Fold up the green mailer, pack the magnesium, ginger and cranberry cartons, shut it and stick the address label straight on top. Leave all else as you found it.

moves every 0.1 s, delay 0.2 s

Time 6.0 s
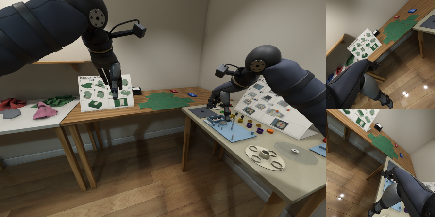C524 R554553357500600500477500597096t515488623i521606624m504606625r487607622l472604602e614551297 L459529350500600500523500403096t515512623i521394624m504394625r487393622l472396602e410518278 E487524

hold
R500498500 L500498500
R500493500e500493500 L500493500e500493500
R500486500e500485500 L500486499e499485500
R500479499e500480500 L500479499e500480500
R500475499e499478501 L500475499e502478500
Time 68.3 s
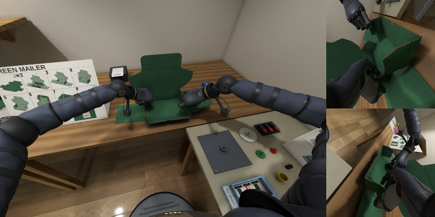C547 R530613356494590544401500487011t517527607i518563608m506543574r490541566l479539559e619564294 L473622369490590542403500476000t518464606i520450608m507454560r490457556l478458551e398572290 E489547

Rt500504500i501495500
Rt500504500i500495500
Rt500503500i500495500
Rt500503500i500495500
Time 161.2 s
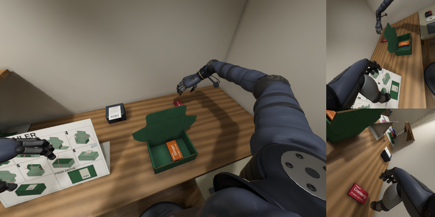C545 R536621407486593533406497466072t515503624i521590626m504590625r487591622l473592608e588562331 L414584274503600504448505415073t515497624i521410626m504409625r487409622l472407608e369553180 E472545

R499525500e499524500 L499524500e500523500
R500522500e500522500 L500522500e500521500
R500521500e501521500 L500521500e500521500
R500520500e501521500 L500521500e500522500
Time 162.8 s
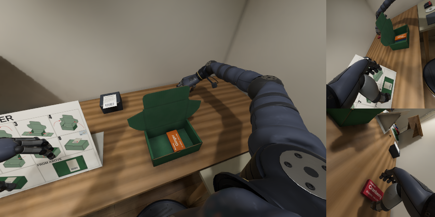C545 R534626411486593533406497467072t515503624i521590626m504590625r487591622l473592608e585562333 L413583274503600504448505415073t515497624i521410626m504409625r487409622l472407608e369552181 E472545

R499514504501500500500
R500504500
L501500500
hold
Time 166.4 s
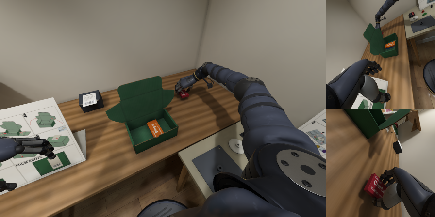C545 R532628415486593533405497468051t515514624i521579625m504580625r487575622l473576609e571566340 L413583274503600504448505415073t515497624i521410626m504409625r487409622l472407608e367552180 E472545

L498501500 B464501467
B478501480
R497501502
R496502503 L497502503
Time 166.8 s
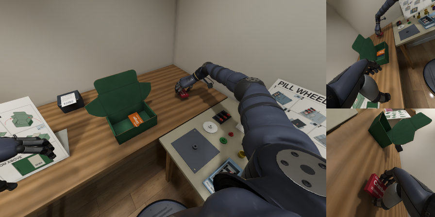C545 R532627416486593534405497468051t515514624i521579625m504580625r487575622l473576609e573566338 L413583274503600505448505415073t515497624i521410626m504409625r487409622l472407608e368552182 E472545

L497501502
hold
hold
R501499499
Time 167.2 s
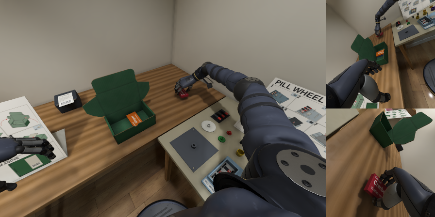C545 R532628415486593533405497468051t515514624i521579625m504580625r487575622l473576609e576566335 L414584274503600504448505415073t515497624i521410626m504409625r487409622l472407608e369552180 E472545

hold
hold
hold
hold
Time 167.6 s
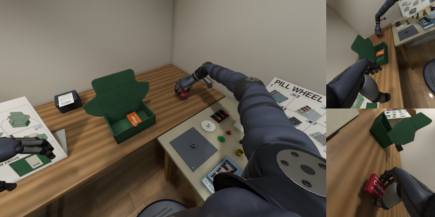C545 R531628415486593533405497468051t515514624i521579625m504580625r487575622l473576609e575566336 L414583274503600504448505415073t515497624i521410626m504409625r487409622l472407608e369552180 E472545

R486484488499489500500
R472469476498479499500
R465465470498479499500
R465470466498484499500
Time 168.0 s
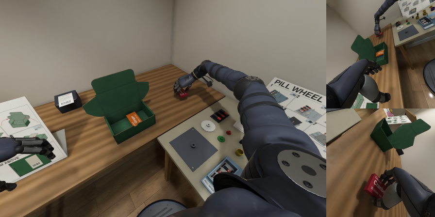C545 R527623412483594531409497458051t515514624i521579625m504580625r487575622l473576609e575565336 L413583274503600504448505415073t515497624i521410626m504409625r487409622l472407608e369552180 E472545

R465475463498490499500e512485496
R465479461e516484495
R465483458
R464487457499500500500
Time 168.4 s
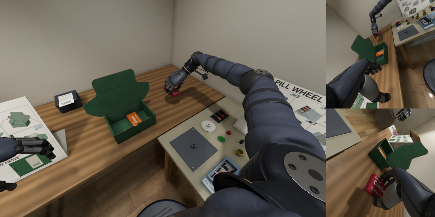C545 R512611397479595525420498440051t515514624i521579625m504580625r487575622l473576609e578558336 L414583274503600504448505415073t515497624i521410626m504409625r487409622l472407608e369552180 E472545

R460491460499500500500
R456496464499500500500e493495503
R454499466e487495506
R453501467e483495507
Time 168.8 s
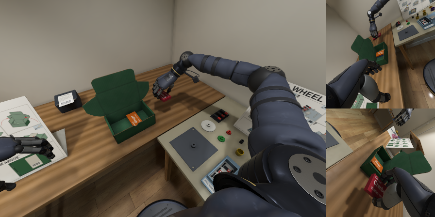C545 R495606379480595524419498441051t515514624i521579625m504580625r487575622l473576609e582555334 L414583274503600504448505415073t515497624i521410626m504409625r487409622l472407608e369552181 E472545

R453502467e478497509
R454502468e475496509
R456509470501500501500e472497509
R461519474
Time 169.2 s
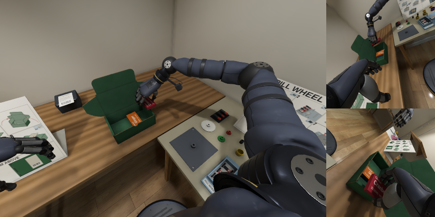C545 R475607364480595524420498441051t515514624i521579625m504580625r487575622l473576609e575553337 L414583274503600504448505415073t515497624i521410626m504409625r487409622l472407608e369552180 E472545

R474532483502500502500
R488541492503500503500
R497535498
R500522500501500501500
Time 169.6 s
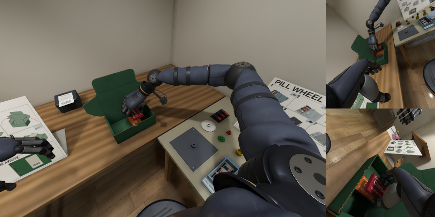C545 R461614355479594525419498441051t515514624i521579625m504580625r487575622l473576609e564554340 L414583274503600504448505415073t515497624i521410626m504409625r487409622l472407608e369552181 E472545

R501512500501500501500e499504500
R500507499
R500503500
hold
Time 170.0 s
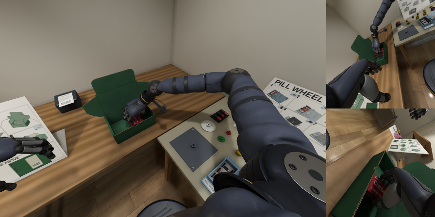C545 R460626354477593528419497441051t515514624i521579625m504580625r487575622l473576609e563560340 L414583274503600504448505415073t515497624i521410626m504409625r487409622l472407608e369552180 E472545

R501500500
hold
hold
hold
Re500500499 Le499506502
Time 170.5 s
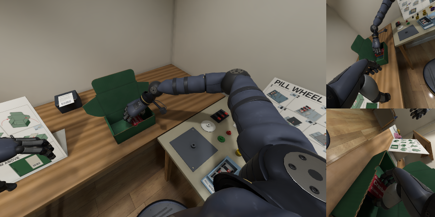C545 R460627354477593528419497441051t515514624i521579625m504580625r487575622l473576609e563560340 L414583274503600504448505415073t515497624i521410626m504409625r487409622l472407608e369552180 E472545

hold
Re500500499 Le499508502
hold
R500500500
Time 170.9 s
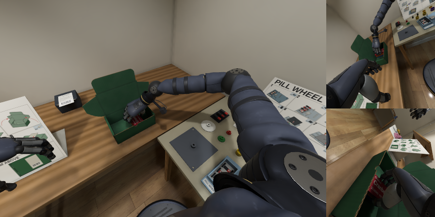C545 R460627354477593528419497441051t515514624i521579625m504580625r487575622l473576609e563560340 L414583274503600504448505415073t515497624i521410626m504409625r487409622l472407608e369553181 E472545

hold
hold
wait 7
Le498542515
Re499499500 Le500577532
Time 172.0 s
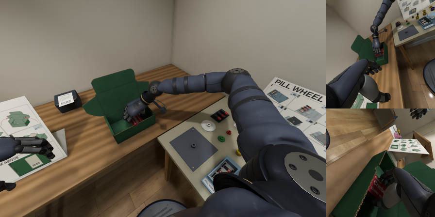C545 R460626354477593528419497441051t515514624i521579625m504580625r487575622l473576609e563560340 L414583274503600504448505415073t515497624i521410626m504409625r487409622l472407608e369554181 E472545

hold
hold
hold
hold
